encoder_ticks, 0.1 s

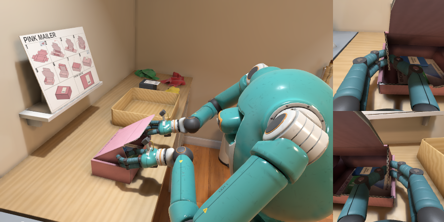R joints 41 41 -57 122 -28 -74 168, 519 -110 105, 96 6 -27, 7 -100 0, 0, tips 0 -7 145, 12 9 147, -12 8 146. L joints 45 40 -62 121 -28 -80 172, 519 104 104, 96 -3 -27, -3 -100 1, 0, tips 0 8 146, 12 -10 147, -12 -7 147. Torso joints 462. Base. Camera 239 728 635, 18 -88 -44, -97 -23 7
2510,2511,1395,3438,1727,1201,3957,0,0,-7,145,12,9,147,-12,8,146,2559,2506,1342,3427,1732,1141,4009,0,0,8,146,12,-10,147,-12,-7,147,462,0,0,2048

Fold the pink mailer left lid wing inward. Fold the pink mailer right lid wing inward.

2513,2509,1393,3434,1733,1199,3952,0,0,2,140,12,-2,143,-12,2,143,2542,2503,1365,3429,1732,1153,3985,4,0,10,146,12,-13,147,-12,-10,147,461,0,0,2048
